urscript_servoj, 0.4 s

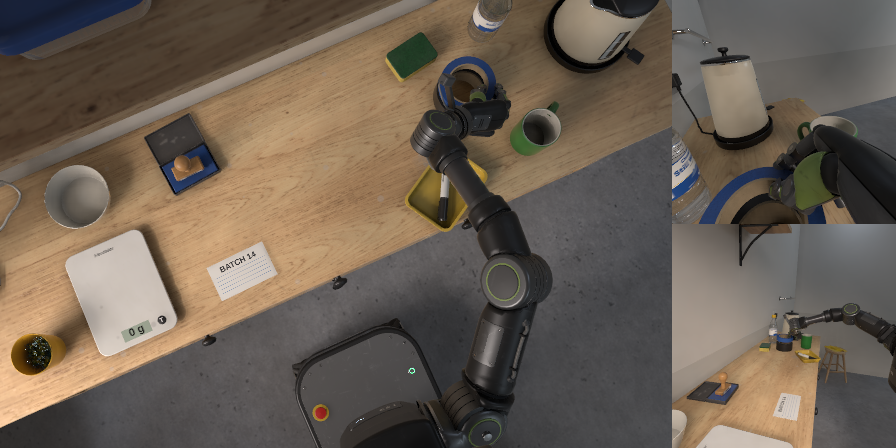R joints 122 39 29 64 73 76 -13, 598 -476 89, 59 -44 -68, -60 -80 -2, 10, tips 16 37 113, 26 62 113, 7 63 114, -12 47 55, -26 46 51. Torso joints 634. Camera 352 -14 1344, 10 -5 -99, -41 -91 1
servoj([2.1341, 0.6783, 0.5016, 1.1224, 1.2700, 1.3315, -0.2277])
rq_move(225)
set_thumb([0.016, 0.037, 0.113])
set_index([0.026, 0.062, 0.113])
set_middle([0.007, 0.063, 0.114])
set_ring([-0.012, 0.047, 0.055])
set_little([-0.026, 0.046, 0.051])
set_torso([0.634])

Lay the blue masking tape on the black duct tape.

servoj([2.0881, 0.6887, 0.5137, 1.0969, 1.2880, 1.2922, -0.2219])
rq_move(255)
set_thumb([0.023, 0.063, 0.101])
set_index([0.024, 0.051, 0.109])
set_middle([0.006, 0.055, 0.110])
set_little([-0.025, 0.045, 0.052])
